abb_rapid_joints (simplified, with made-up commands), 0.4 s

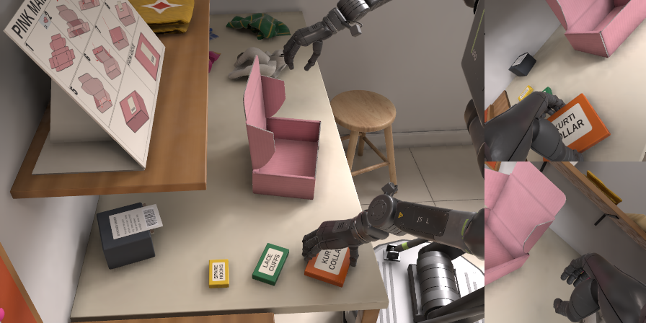R joints 54 70 -67 118 40 -42 45, 482 -258 973, 25 8 -97, 92 30 26, 34, tips 15 22 124, 21 71 125, 4 72 125, -12 73 122, -27 74 109. L joints 63 77 -105 117 21 -31 65, 364 316 819, 0 0 -100, -96 27 0, 86, tips 15 2 125, 21 -99 126, 4 -99 125, -13 -98 122, -28 -96 107. Torso joints 353. Base. Camera 441 1062 1750, 13 -74 -66, -99 -15 -2
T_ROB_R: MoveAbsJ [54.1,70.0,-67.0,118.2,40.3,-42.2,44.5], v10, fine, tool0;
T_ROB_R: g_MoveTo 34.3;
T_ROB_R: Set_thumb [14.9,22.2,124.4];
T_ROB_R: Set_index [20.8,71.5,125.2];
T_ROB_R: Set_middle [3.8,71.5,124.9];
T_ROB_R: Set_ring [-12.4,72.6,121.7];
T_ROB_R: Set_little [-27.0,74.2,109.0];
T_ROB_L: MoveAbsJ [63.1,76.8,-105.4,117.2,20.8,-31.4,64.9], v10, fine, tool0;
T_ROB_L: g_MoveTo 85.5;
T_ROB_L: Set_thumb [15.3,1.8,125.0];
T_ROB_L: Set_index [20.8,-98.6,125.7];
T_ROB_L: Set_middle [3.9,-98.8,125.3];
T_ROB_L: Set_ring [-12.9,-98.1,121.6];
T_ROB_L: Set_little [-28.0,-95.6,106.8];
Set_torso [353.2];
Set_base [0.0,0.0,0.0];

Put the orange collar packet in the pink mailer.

T_ROB_R: g_MoveTo 34.4;
T_ROB_R: Set_thumb [15.3,22.1,124.6];
T_ROB_R: Set_index [20.8,70.8,125.3];
T_ROB_R: Set_middle [3.9,71.7,125.0];
T_ROB_R: Set_ring [-12.4,72.5,121.7];
T_ROB_R: Set_little [-27.1,74.0,109.0];
T_ROB_L: MoveAbsJ [68.3,80.7,-104.2,122.5,30.6,-34.8,56.9], v150, fine, tool0;
T_ROB_L: g_MoveTo 70.8;
T_ROB_L: Set_thumb [14.4,-8.9,126.0];
T_ROB_L: Set_index [20.8,-92.8,126.8];
T_ROB_L: Set_middle [3.9,-96.7,125.4];
T_ROB_L: Set_ring [-12.7,-96.0,121.9];
T_ROB_L: Set_little [-28.1,-95.5,106.9];
Set_base [-0.1,-0.1,0.0];
